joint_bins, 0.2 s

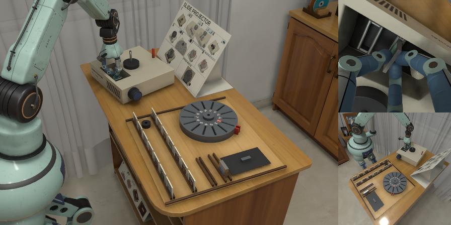R joints -43 33 96 -13 45 -51, 370 352 72, 3 -4 -100, -22 97 -4, 3, tips 0 -12 147, 6 5 146, -7 5 146. Torso joints 239. Base. Camera 9 -994 918, 33 72 -61, 91 -42 0

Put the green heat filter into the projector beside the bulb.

128 128 128 128 128 128 18 128 123 129 132 130 128 124 130 128 128 128 128 128
